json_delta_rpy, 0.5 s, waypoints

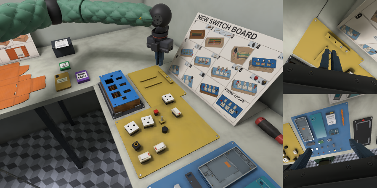R 703 -314 234, 0 0 -100, 0 -100 0, 110. L 802 338 81, 0 0 -100, 45 -89 0, 8. Base. Camera 459 -242 489, 28 69 -67, 90 -42 -6

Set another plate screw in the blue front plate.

{"right": {"position": {"x": 0.5, "y": 0.5, "z": -0.3}, "rotation": {"roll": -0.1, "pitch": 0.1, "yaw": 0.0}}, "left": {"position": {"x": -36.3, "y": 15.2, "z": 9.5}, "rotation": {"roll": 0.0, "pitch": -0.1, "yaw": 54.1}, "grip": 0.00}}
